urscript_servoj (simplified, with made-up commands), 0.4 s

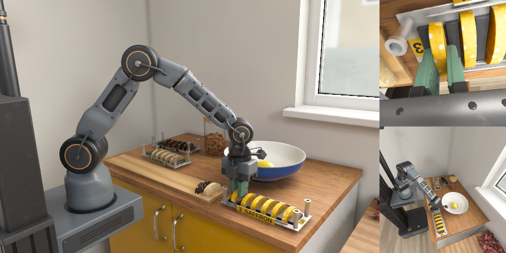R joints 51 30 102 0 47 -49, 350 -357 943, -1 0 -100, -2 -100 0, 13. Torso joints 518. Base. Camera -378 -805 1362, 73 64 -24, 65 -76 -3
servoj([0.8873, 0.5298, 1.7882, -0.0058, 0.8274, -0.8615])
rq_move(218)
set_torso([0.518])
set_base([0.000, 0.000, 0.0000])

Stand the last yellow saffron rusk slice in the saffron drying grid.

servoj([0.8869, 0.5559, 1.7862, -0.0058, 0.8027, -0.8608])
rq_move(202)
set_base([0.000, 0.000, 0.0004])
